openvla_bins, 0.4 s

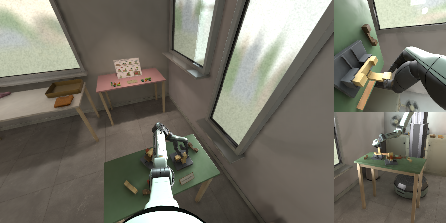R 122 303 872, 32 94 -6, 92 -30 26, 7, tips 19 34 148, 21 72 150, 7 48 77, -14 45 71. Base. Head -4 40. Camera 1683, 0 -77 -64

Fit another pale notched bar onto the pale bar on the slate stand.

127 133 134 128 129 129 0 128 128 128 128 128 128 128 128 128 128 128 128 128 128 128 128 128
